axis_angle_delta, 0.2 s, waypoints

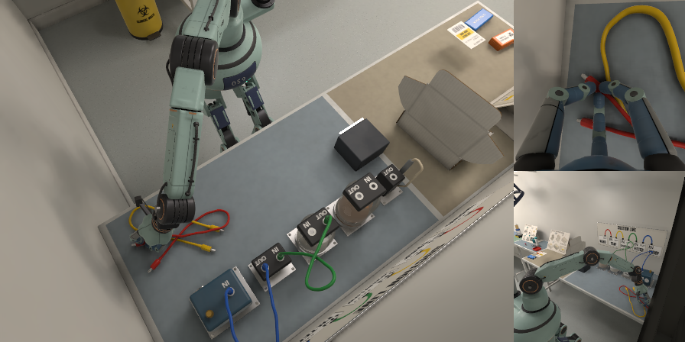R 413 -569 19, -21 -50 -84, 30 79 -54, 8, tips 0 -15 147, 10 3 146, -9 5 147. Base. Camera 785 -415 991, -35 22 -91, 57 82 -2

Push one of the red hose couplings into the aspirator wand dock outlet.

position: 0.0 0.2 1.5; rotation: -0.85 -0.47 -0.23 1.1; gripper: 0.0; thumb: 0.0 0.7 -0.3; index: -0.7 -0.1 -0.3; middle: 0.8 -0.4 -0.4
base: 0.0 0.0 0.0
